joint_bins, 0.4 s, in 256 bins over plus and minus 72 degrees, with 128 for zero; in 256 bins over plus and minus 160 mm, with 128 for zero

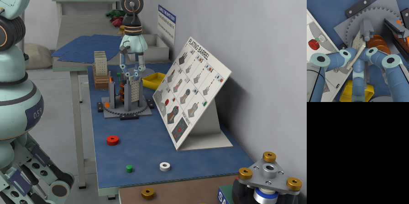R joints -4 14 114 -3 42 -131, 420 23 142, 3 -2 -100, -73 68 -4, 1, tips 0 -11 147, 6 4 146, -6 4 145. Torso joints 260. Base. Camera 585 -1061 556, -8 90 -43, 99 10 3

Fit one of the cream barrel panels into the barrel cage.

128 133 130 128 121 128 10 128 128 128 129 128 129 126 127 128 128 128 128 128
